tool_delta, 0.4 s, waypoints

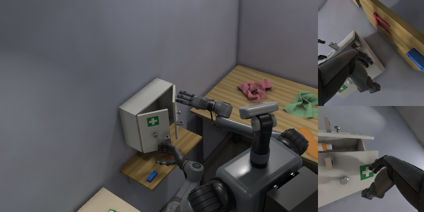R 26 1166 1495, -69 25 68, -63 -68 -38, 67, tips 17 5 124, 27 88 125, 6 88 125, -16 88 121. L -120 1352 1285, -99 -1 14, -14 0 -99, 65, tips 17 -6 124, 27 -87 125, 6 -88 125, -16 -87 121. Base. Camera 1501, -6 62 78, 100 9 0

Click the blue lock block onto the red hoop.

R503519542509491503501t500500500i500500500m500500500r500500500 L501463541501501500501t500500500i500500500m500500500r500500500 B500500500
